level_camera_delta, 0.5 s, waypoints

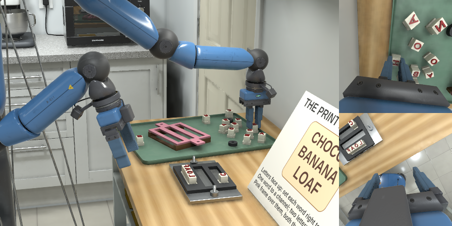R -99 512 1263, 34 94 -4, -12 0 -99, 94. L 289 628 1823, 0 100 0, -96 0 -28, 20. Base. Camera 661, 0 31 95, 100 0 0

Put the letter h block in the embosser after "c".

R500500500 L500490500500500500480 B500500500
